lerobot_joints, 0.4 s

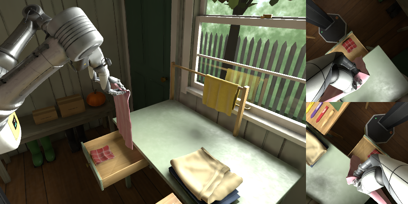R joints 122 54 -104 128 88 -62 -85, 613 -85 1223, 87 4 -50, -50 -3 -87, 0, tips 19 52 131, 26 62 136, 5 61 135, -11 56 132. L joints 127 58 -113 130 89 -56 -89, 613 120 1223, 87 -5 -50, 50 -3 87, 0, tips 18 -48 132, 26 -59 136, 7 -59 137, -11 -52 131. Torso joints 800. Base. Camera 263 -897 1598, 48 74 -46, 83 -56 -2
{"right_j1.pos": 121.5, "right_j2.pos": 54.2, "right_j3.pos": -104.3, "right_j4.pos": 127.8, "right_j5.pos": 88.1, "right_j6.pos": -62.0, "right_j7.pos": -85.2, "right_grip.pos": 0, "right_thumb_x.pos": 19.1, "right_thumb_y.pos": 52.2, "right_thumb_z.pos": 130.9, "right_index_x.pos": 25.7, "right_index_y.pos": 62.1, "right_index_z.pos": 136.1, "right_middle_x.pos": 5.0, "right_middle_y.pos": 61.1, "right_middle_z.pos": 134.9, "right_ring_x.pos": -11.2, "right_ring_y.pos": 56.0, "right_ring_z.pos": 131.6, "left_j1.pos": 126.8, "left_j2.pos": 57.8, "left_j3.pos": -112.8, "left_j4.pos": 129.7, "left_j5.pos": 88.8, "left_j6.pos": -55.8, "left_j7.pos": -88.6, "left_grip.pos": 0, "left_thumb_x.pos": 18.4, "left_thumb_y.pos": -48.2, "left_thumb_z.pos": 132.0, "left_index_x.pos": 26.4, "left_index_y.pos": -58.9, "left_index_z.pos": 135.8, "left_middle_x.pos": 6.7, "left_middle_y.pos": -59.2, "left_middle_z.pos": 136.5, "left_ring_x.pos": -11.5, "left_ring_y.pos": -51.9, "left_ring_z.pos": 131.3, "t1.pos": 799.7, "forward.pos": 0.0, "left.pos": 0.0, "turn_left.pos": 0.0}

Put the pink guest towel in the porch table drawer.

{"right_j1.pos": 117.9, "right_j2.pos": 52.5, "right_j3.pos": -107.1, "right_j4.pos": 127.3, "right_j5.pos": 83.6, "right_j6.pos": -59.4, "right_j7.pos": -83.3, "right_grip.pos": 0, "right_thumb_x.pos": 22.1, "right_thumb_y.pos": 81.0, "right_thumb_z.pos": 113.5, "right_index_x.pos": 20.3, "right_index_y.pos": 36.2, "right_index_z.pos": 123.9, "right_middle_x.pos": 5.3, "right_middle_y.pos": 49.4, "right_middle_z.pos": 128.9, "right_ring_x.pos": -11.1, "right_ring_y.pos": 55.6, "right_ring_z.pos": 131.0, "left_j1.pos": 122.2, "left_j2.pos": 55.5, "left_j3.pos": -114.4, "left_j4.pos": 129.1, "left_j5.pos": 83.1, "left_j6.pos": -53.7, "left_j7.pos": -85.9, "left_grip.pos": 0, "left_thumb_x.pos": 22.3, "left_thumb_y.pos": -80.8, "left_thumb_z.pos": 112.8, "left_index_x.pos": 19.7, "left_index_y.pos": -34.2, "left_index_z.pos": 123.6, "left_middle_x.pos": 5.2, "left_middle_y.pos": -44.5, "left_middle_z.pos": 128.4, "left_ring_x.pos": -11.4, "left_ring_y.pos": -51.9, "left_ring_z.pos": 130.9, "t1.pos": 800.2, "forward.pos": -0.2, "left.pos": -0.1, "turn_left.pos": 0.0}
